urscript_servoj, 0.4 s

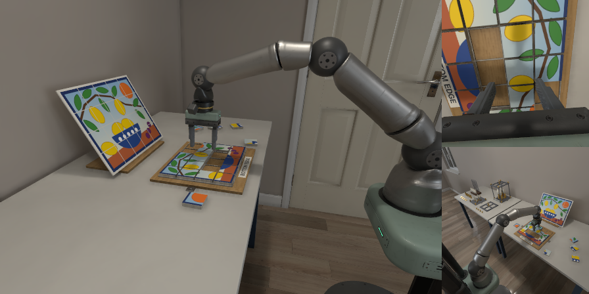R joints -2 46 -9 63 8 71 -97, 693 -31 69, 0 1 -100, 100 0 0, 66. Torso joints 406. Base. Camera 445 789 415, 20 -90 -38, -97 -23 2
servoj([-0.0299, 0.8088, -0.1592, 1.0939, 0.1372, 1.2448, -1.6910])
rq_move(102)
set_torso([0.406])
set_base([0.000, 0.000, 0.0000])

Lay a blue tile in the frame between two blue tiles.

servoj([-0.1929, 0.7367, -0.1159, 1.2149, 0.1539, 1.1889, -1.4984])
set_base([0.000, 0.000, -0.0001])
